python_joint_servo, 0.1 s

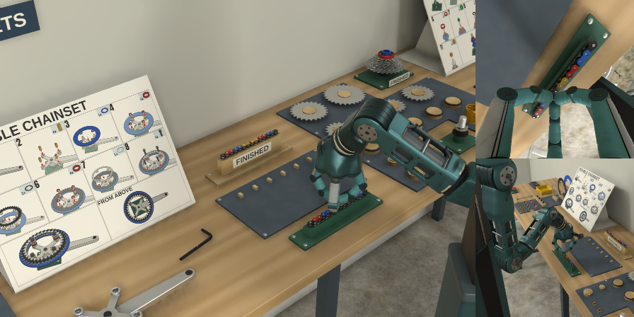R joints -71 -8 128 -14 -82 -161, 202 273 44, 0 0 -100, -66 -75 0, 4, tips 0 -12 136, 7 4 135, -9 5 136. Torso joints 749. Base. Camera -808 364 843, 82 9 -56, 9 -100 -3
arm.servo_j([-1.236, -0.137, 2.232, -0.240, -1.437, -2.809])
arm.gripper.move(0.004)
arm.move_thumb(0.000, -0.012, 0.136)
arm.move_index(0.007, 0.004, 0.135)
arm.move_middle(-0.009, 0.005, 0.136)
torso.move(0.749)
base.move(0.000, 0.000, 0.000)

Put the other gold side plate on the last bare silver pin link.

arm.servo_j([-1.233, -0.076, 2.171, -0.302, -1.461, -2.723])
arm.gripper.move(0.002)
arm.move_thumb(0.000, -0.010, 0.135)
arm.move_index(0.007, 0.005, 0.135)
arm.move_middle(-0.008, 0.004, 0.135)
base.move(0.000, 0.000, -0.001)
